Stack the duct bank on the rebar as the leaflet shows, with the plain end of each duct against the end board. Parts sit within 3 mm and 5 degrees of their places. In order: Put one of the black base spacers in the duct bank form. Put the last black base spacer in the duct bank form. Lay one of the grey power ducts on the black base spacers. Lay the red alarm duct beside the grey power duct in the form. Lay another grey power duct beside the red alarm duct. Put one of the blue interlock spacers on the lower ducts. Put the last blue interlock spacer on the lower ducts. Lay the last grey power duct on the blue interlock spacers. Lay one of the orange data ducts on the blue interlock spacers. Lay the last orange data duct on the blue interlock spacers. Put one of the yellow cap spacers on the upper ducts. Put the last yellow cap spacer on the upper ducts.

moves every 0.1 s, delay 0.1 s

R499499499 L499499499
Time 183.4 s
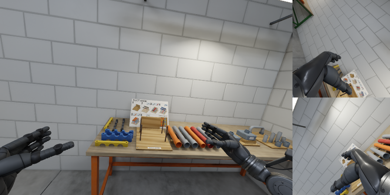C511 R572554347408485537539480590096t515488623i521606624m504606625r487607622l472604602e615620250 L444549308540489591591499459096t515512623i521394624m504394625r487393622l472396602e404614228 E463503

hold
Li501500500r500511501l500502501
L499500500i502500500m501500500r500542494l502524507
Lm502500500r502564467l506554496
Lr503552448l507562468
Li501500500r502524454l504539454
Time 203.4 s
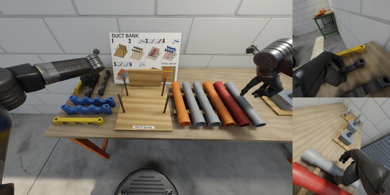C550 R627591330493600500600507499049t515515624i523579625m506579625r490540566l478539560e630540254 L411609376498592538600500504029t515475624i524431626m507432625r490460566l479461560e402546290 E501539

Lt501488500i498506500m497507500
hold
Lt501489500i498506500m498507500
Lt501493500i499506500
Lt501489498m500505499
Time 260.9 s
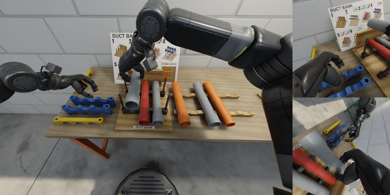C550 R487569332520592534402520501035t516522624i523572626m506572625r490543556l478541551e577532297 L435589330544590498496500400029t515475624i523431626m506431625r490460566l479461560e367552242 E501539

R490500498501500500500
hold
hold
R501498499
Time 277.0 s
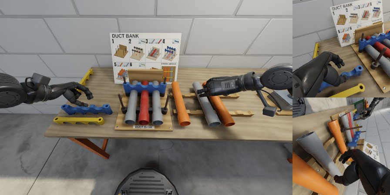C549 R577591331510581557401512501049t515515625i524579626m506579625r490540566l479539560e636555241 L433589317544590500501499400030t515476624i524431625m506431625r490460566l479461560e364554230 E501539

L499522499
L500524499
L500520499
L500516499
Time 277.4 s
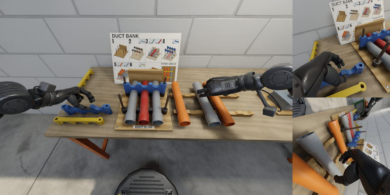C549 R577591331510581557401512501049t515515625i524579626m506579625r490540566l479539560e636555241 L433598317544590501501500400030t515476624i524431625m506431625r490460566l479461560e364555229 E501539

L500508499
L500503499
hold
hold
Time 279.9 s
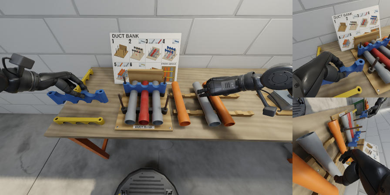C549 R577591331510581557401512501049t515515625i524579626m506579625r490540566l479539560e636555241 L435574317545590501501500400013t515466626i521438627m505438626r490460566l479461560e364552232 E501539

L535455499500501501500
L543463499
L550472499
L554481498e522471540
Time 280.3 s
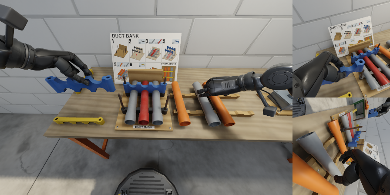C549 R577591331510581557401512501049t515515625i524579626m506579625r490540566l479539560e636555241 L449557317544590500501500400013t515466626i521438627m505438626r490460566l479461560e368543246 E501539

L557487498
L557491498500501500500
L557493498
L557493498
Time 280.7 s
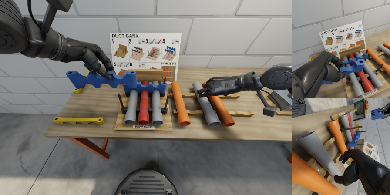C550 R577591331510581557401512501049t515515625i524579626m506579625r490540566l479539560e636555241 L475552317543590500500500400013t515466626i521438627m505438626r490460566l479461560e381530266 E501539

L557493498e542474535
L556495498e544474530
L551505497
L543516498500501499500
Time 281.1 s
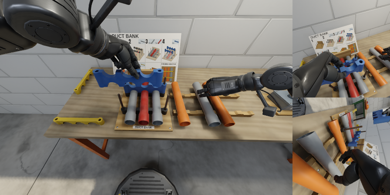C549 R577592331510582557401512501049t515515625i524579626m506579625r490540566l479539560e636554241 L495551317543590500500500400013t515466626i521438627m505438626r490460566l479461560e394522277 E501539

L526521499
L509520499
L500511498
hold
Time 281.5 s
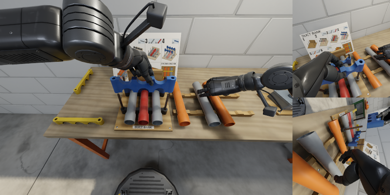C550 R577591331510582557401512501049t515515625i524579626m506579625r490540566l479539560e636554241 L504559316544590499499500400013t515466626i521438627m505438626r490460566l479461560e403522284 E501539

L499499499
hold
hold
hold
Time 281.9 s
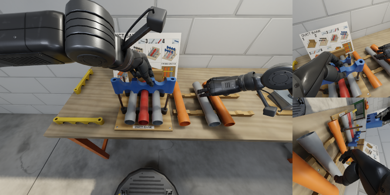C550 R577591331510581557401512501049t515515625i524579626m506579625r490540566l479539560e636555241 L504559316544590499499500400013t515466626i521438627m505438626r490460566l479461560e403523284 E501539

hold
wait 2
L498499498
hold
hold
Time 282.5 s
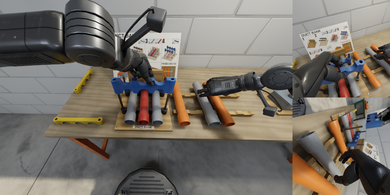C550 R577591331510582557401512501049t515515625i524579626m506579625r490540566l479539560e636555241 L504559316544590499499500400013t515466626i521438627m505438626r490460566l479461560e403523284 E501539

L498498499
hold
hold
R499502498 L499503499502500501500
R499505498 L499506498503501502500
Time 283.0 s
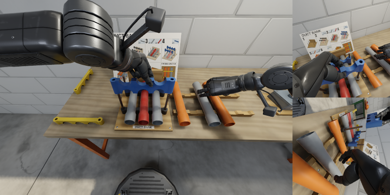C550 R577591331510581557401512501049t515515625i524579626m506579625r490540566l479539560e636555241 L504559316544590499499500400013t515466626i521438627m505438626r490460566l479461560e403523284 E501539

R499508497501501499500 L499509498
R499507498 L499510498
R499508498 L499515499
R499509498 L499520499e500506503
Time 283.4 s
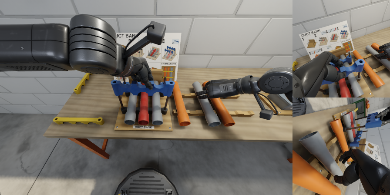C550 R577595330511581558401512502049t515515625i524579626m506579625r490540566l479539560e636555240 L504564316543590501498502400013t515466626i521438627m505438626r490460566l479461560e403524285 E501539

R499510499 L499530499
R499509499 L499537499
R499509499 L499542499
R499508499 L499540499
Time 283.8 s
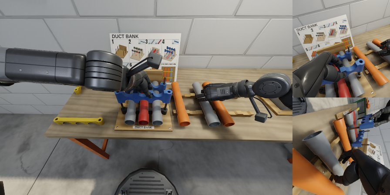C549 R577600330511581558401512502049t515515625i524579626m506579625r490540566l479539560e636556240 L504579316543590501498502400013t515466626i521438627m505438626r490460566l479461560e403532288 E501539

R499507499 L499531499e501515506
R499506499 L499520499
R499505499 L499512499501500500500
R499504499 L499508499
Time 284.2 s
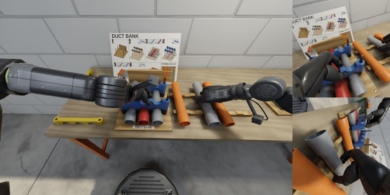C549 R577603330511581558401512502049t515515625i524579626m506579625r490540566l479539560e636557240 L504588316543590501498502400013t515466626i521438627m505438626r490460566l479461560e404536290 E501539

R499503499
hold
R499499499 L498499499
hold
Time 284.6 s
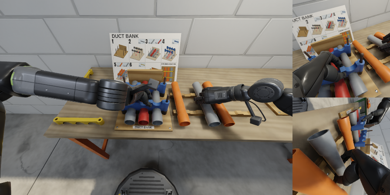C549 R577604330511581558401512502049t515515625i524579626m506579625r490540566l479539560e636557240 L504590316543590502498503400013t515466626i521438627m505438626r490460566l479461560e404538290 E501539

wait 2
Rt500505500i500495500m500495500 Lt499497499i500503499m499500500
Lt499500500i500501500m500501500
Rt500505500i500494500m500495500 L499499499499500500500t500501500i500499500m500499500
Rt500505500i500494500m500495500 L499498499t500501500i499498500m500499500
Rt500505500i500494500m500495500 L499489499500500500500t500502500i499498500m500498500
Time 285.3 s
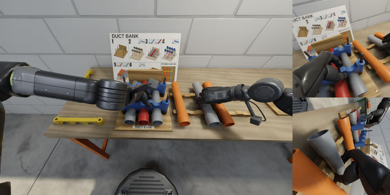C549 R577604330511581558401512502041t515519625i524574626m506574625r490540566l479539560e636557240 L504590316543590501498502400016t515468626i521437628m505437626r490460566l479461560e404538290 E501539

Rt500505499i500497499m500498499 L499476499t500502500i499497500m500497500
Rt501518496i499492498m500493498r500500498l500501498 L497460501501498500500t500507499i501493499m500492499
R499497499t502529491i498487496m499488495r500500497l500500497e500501500 L493450503500495500500t500507499i502493499m501492500e496472488
R499488499t502532490i498485496m499485495l501500497e500496501 L482450509500490499500i503496498m501495499e492473484
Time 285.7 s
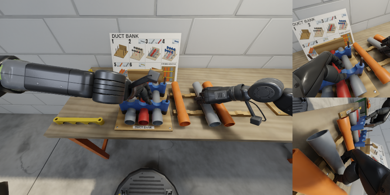C549 R577604330511581558401512502037t515520625i524572625m506573625r490540566l479539559e636557240 L504582316542591502499502400022t515471626i520434627m505433626r490460566l479461560e403533289 E501539

R498475499t502532490i498483496m499484495r500500497l501500497 L472459515500486499500t500502499i502500499m501500500e486481483
R494459499t502531490r500500497 L461475523500482499500m500503500e483492484
R488449499l500500498 L456490526500480499500i501501500e482499486
R477450499r500500497l500500498 L454505528500479499500
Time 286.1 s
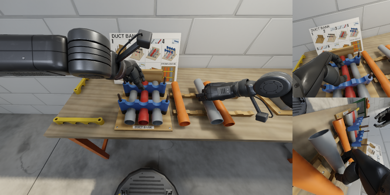C549 R575593330511581558401512502035t516522624i524571626m506572625r490540561l479539555e636554241 L491566324542590511520502402030t515476625i523430626m506430626r490460566l479461560e396526281 E501539

R466453500500500499500 L454510528500479499500
R455464499r500501497l500501498 L455514527500480499500
R449471499 L455514527500480500500
R445477499 L455514527500480500500e490508494
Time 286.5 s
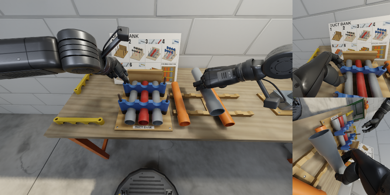C549 R564578330512581558401513502035t516522624i524571626m506572625r490540559l479540553e633550250 L476569334540589521544501410030t515476624i524431626m506431626r490460566l479461560e392529278 E501539

R444479499r499501498l500501499 L455514527501479499500
R443480499 L455513527501479499500
R443481498e468480541 L455514527501479499500
R444480499500500500500e465479539 L456513527500480500500
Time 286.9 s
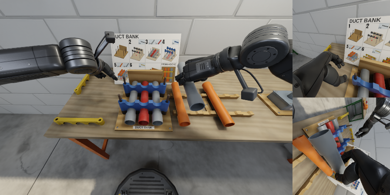C549 R542570330512581557401513502035t516522624i524571626m506572625r490542557l478541552e624545266 L458576346533589531567501426030t515476624i524431626m506431626r490460566l479461560e388534276 E501539

R445482499r500502499l500501499e462478536 L456513527501480500500
R449491498 L457513527501480500500
R456504498 L457514527501480499500e503506505
R472514498 L458513527501480499500
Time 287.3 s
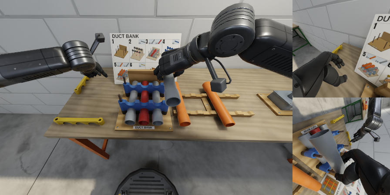C549 R518564330513581557401514502035t516522624i524571626m506572625r490543556l478542551e607536283 L437582359523589541587500450030t515476624i524431626m506431626r490460566l479461560e388538277 E501539

R489517499 L458512527501480500500
R499511499 L458512527501479500500
L459512527501480500500e513507514
L458513528501481500500e514508514
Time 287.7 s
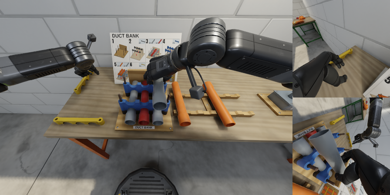C550 R513570329512581557401514502035t516522624i524572626m506572625r490543556l478542551e605538285 L419588370511588546597500477030t515476624i524431626m506431626r490460566l479461560e391541280 E501539

L456514529501484500500e515510515
L456513528501489500500e513511513
L458512527501494500500e511510510
R501499498500500499500 L468508520
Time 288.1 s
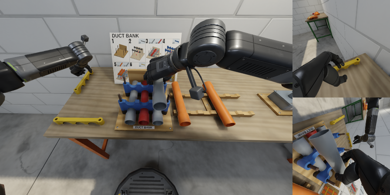C550 R513570329512581557401513502035t516522624i524572626m506572625r490543556l478542551e605538284 L404593380503588548600499495030t515476624i524431626m506431626r490460566l479461560e395543284 E501539

L480505512
L490501505
hold
L501498500
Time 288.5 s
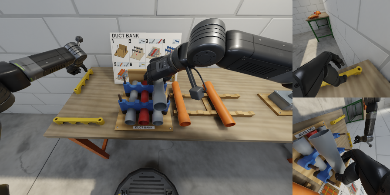C550 R513570329513581557401514502035t516522624i524572626m506572625r490543556l478542551e605537284 L394596386502588548600499497030t515476624i524431626m506431626r490460566l479461560e397546286 E501539

hold
hold
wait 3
L502498498
R502499499 L503497498
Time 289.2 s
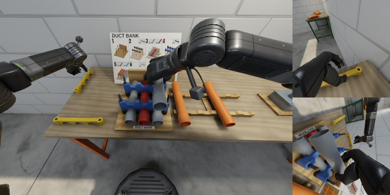C550 R513570329513581557401514502035t516522624i524572626m506572625r490543556l478542551e605537284 L394596387502588548600499497030t515476624i524431626m506431626r490460566l479461560e397546286 E501539

hold
L501498499
Rt501531489i498483495
hold
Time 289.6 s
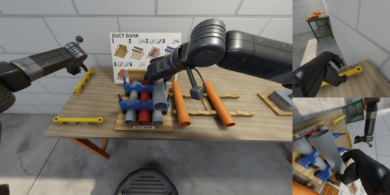C550 R513570329513581557401514502035t516522624i524572626m506572625r490543556l478542551e605538284 L394596387502587548600499497030t515476624i524431626m506431626r490460566l479461560e397546286 E501539

hold
R501505499
R501515499501499501500 L501498499
R501525499
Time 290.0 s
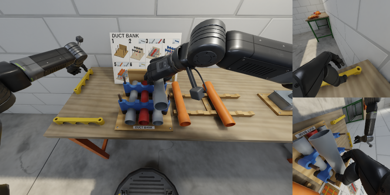C550 R513571329513581557401514502035t514522624i524571625m506572625r490543556l478542551e605538284 L394596387502587548600499497030t515476624i524431626m506431626r490460566l479461560e397546286 E501539

R501530499501499500500e504513500
R500529499501499500500
R500524499
R501516500
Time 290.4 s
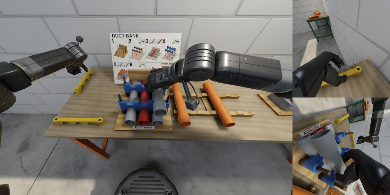C550 R513582329512580559401514501035t514522624i524571625m506572625r490543556l478542551e607543284 L394596387502588548600499497030t515476624i524431626m506431626r490460566l479461560e397546286 E501539

R501510502
R501505504
R501502504
R501500503
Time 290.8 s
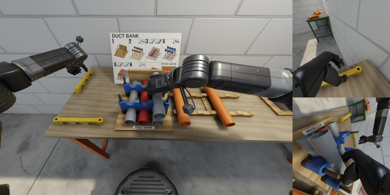C550 R513588330511580559401514501035t514522624i523571625m506572625r490543556l478542551e607547285 L394596387502588548600499497030t515476624i524431626m506431626r490460566l479461560e397546286 E501539

hold
hold
hold
hold
R501499499
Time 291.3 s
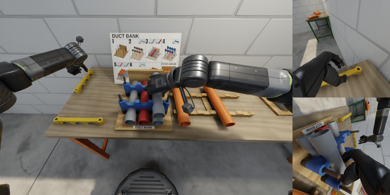C549 R514588331511580559401514500035t515522624i524571625m506572625r490543556l478542551e607547285 L394596387502587548600499497030t515476624i524431626m506431626r490460566l479461560e397546287 E501539

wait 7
R500498500t501525493i498486497m500487496
R500499501t500510498i499495499m500495499
Rt500499500i500501500m500501500
R501497501t500499500i500501500
R501489501t500499500i500502500m500502500
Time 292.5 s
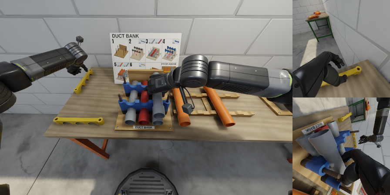C550 R513588331511580559401514500037t516520624i523572626m506573625r490543556l478542551e607547285 L394596387502587548600499497030t515476624i524431626m506431626r490460566l479461560e397546287 E501539

R502478501t499499500i500502500m500502500
R510465499500500502500t499495500i500504500m500505500r500499501l500500501
R522461497500500503500i500506500r500498504l500498504
R539471497500500505500i500504500r500499503l500499503
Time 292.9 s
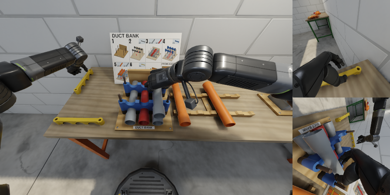C550 R515581331511580559401513500042t515518624i524576626m506576625r490543556l478542551e608544284 L394596387502588548600499497030t515476624i524431626m506431626r490460566l479461560e397546286 E501539

R551489497499501506500i500501500r500498506l501499504
R557506498499501507500r500499504e542518455
R553517498499500507500r500500504l501498504e537519454
R541531498500500507500r500501503e527522461
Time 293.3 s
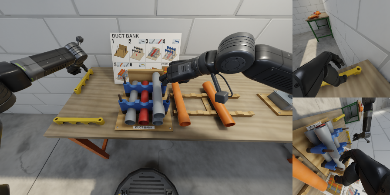C550 R532574331505581558400505501050t515515624i524579626m506579625r490541562l478540555e621546270 L394596387502587548600499497030t515476624i524431626m506431626r490460566l479461560e397546287 E501539

R526539498500501506500r500500502l501499503e518521471
R513536498499501504500r500500502e509515484
R504525499r500499501l500500501
R500512499r500499501l500500501
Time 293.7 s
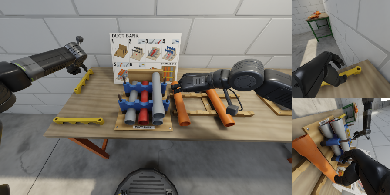C550 R544588331498582558400497502050t515514624i524579626m506579625r490541565l479539559e630554258 L394596387502587548600499497030t515476624i524431626m506431626r490460566l479461560e397546287 E501539

hold
R500499499
hold
hold
hold
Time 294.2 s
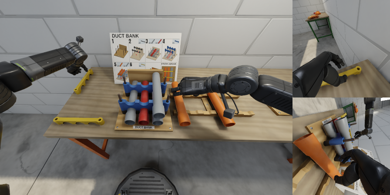C550 R544591331498582557400497502050t515514624i524579626m506579625r490540566l479539560e630555257 L394596387502587548600499497030t515476624i524431626m506431626r490460566l479461560e397546287 E501539

hold
hold
R499499499
hold
R499499499
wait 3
R500506498501499500500
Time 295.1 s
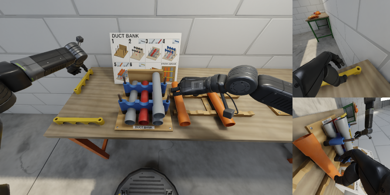C550 R544591331498582557400497502050t515514624i524579626m506579625r490540566l479539560e630555257 L394596387502588548600499497030t515476624i524431626m506431626r490460566l479461560e397546287 E501539

R500515497
R500522497
R500524498
R500521499
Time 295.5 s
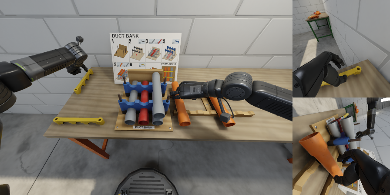C550 R544598330498582558400497501050t515514624i524579626m506579625r490540566l479539560e630557257 L394596387502588548600499497030t515476624i524431626m506431626r490460566l479461560e397546287 E501539

R500516499
R500508499
hold
hold
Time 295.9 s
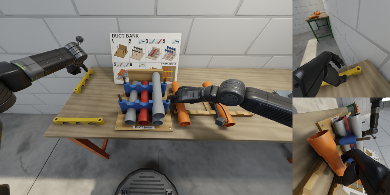C550 R544604330498582558400497501050t515514624i524579626m506579625r490540566l479539560e630559257 L394596387502587548600499497030t515476624i524431626m506431626r490460566l479461560e397546287 E501539

Rt500503500i500497500m500497500
R500499500t500505500i500495500m500495500
Rt500505500i500494500m500495500
Rt500505500i500494500m500495500
Rt500504500i500494500m500495500
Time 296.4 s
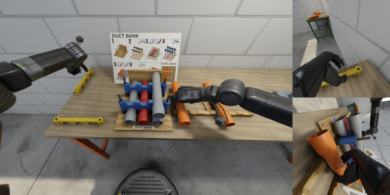C550 R544604330498582558400497501040t515519624i524573626m506574626r490540566l479539560e630559257 L394596387502588548600499497030t515476624i524431626m506431626r490460566l479461560e397546287 E501539

Rt500499500i500499500m500498500
Rt501511498i499494498m500495498r500500499l500500499
R500497499t502524494i499489497m500491496r500500497l501500497
R500488499t503533490i498485496m500486495
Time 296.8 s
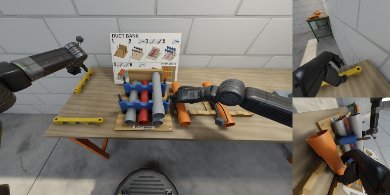C550 R544604330498582558400497501038t515519624i523571625m506572625r490540565l479539559e630559257 L394596387502588548600499497030t515476624i524431626m506431626r490460566l479461560e397546287 E501539

R500476499r500500497
R500460499500500499500i498483495m500486495r500500497l501500497
R499448498500500497500e496479507
R494441499500500494500r500500497
